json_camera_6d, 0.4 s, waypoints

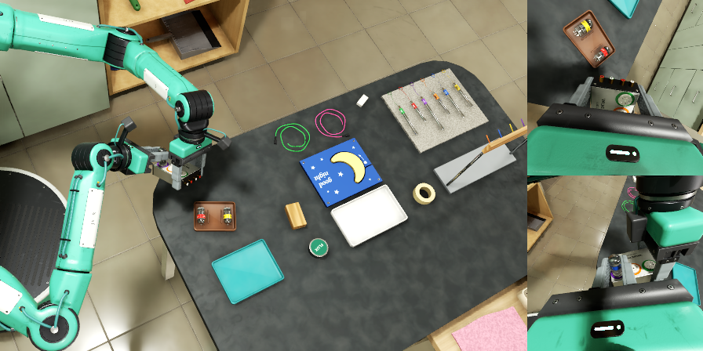R -262 -56 1467, 58 -8 81, 76 42 -50, 20. L -194 6 1482, -15 81 56, -58 39 -72, 75. Camera 2340, 17 -43 -89
{"right": {"position": [-0.262, -0.056, 1.467], "rotation": [0.299, -0.904, -0.307, 0.755, 0.420, -0.503], "gripper": 0.020}, "left": {"position": [-0.194, 0.006, 1.482], "rotation": [0.803, 0.433, -0.409, -0.576, 0.389, -0.719], "gripper": 0.075}}

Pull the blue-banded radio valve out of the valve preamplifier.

{"right": {"position": [-0.258, -0.063, 1.468], "rotation": [0.385, -0.900, -0.207, 0.748, 0.435, -0.501], "gripper": 0.000}, "left": {"position": [-0.193, 0.007, 1.483], "rotation": [0.803, 0.436, -0.407, -0.576, 0.388, -0.720], "gripper": 0.055}}
